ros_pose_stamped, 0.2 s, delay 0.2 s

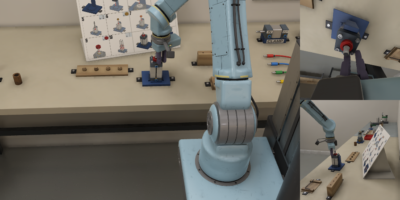R 223 -429 109, 0 -1 -100, -87 -50 0, 12. Camera 323 706 901, -4 -75 -66, -100 5 1
pose: {position: {x: 0.2230, y: -0.4294, z: 0.1087}, orientation: {x: 0.865, y: -0.502, z: 0.002, w: 0.002}}
gripper: {position: 0.0121}

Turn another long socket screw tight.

pose: {position: {x: 0.2171, y: -0.4300, z: 0.1087}, orientation: {x: 0.995, y: -0.104, z: 0.003, w: 0.001}}
gripper: {position: 0.0001}
